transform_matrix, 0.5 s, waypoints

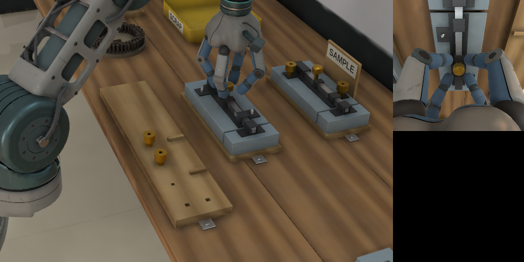R 602 271 70, -1 2 -100, -85 52 2, 35, tips 0 -27 157, 28 0 158, 0 27 157, -27 0 157. Base. Camera 335 -836 730, 15 81 -57, 99 -16 3
matrix: -0.519 -0.855 -0.013 0.602 -0.855 0.518 0.017 0.271 -0.008 0.020 -1.000 0.070; gripper: 0.035; thumb: 0.000 -0.027 0.157; index: 0.028 0.000 0.158; middle: 0.000 0.027 0.157; ring: -0.027 0.000 0.157
base: 0.000 0.000 0.000

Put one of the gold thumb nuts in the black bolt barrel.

matrix: -0.519 -0.855 -0.009 0.562 -0.855 0.519 0.009 0.229 -0.003 0.012 -1.000 0.114; gripper: 0.036; thumb: 0.000 -0.027 0.158
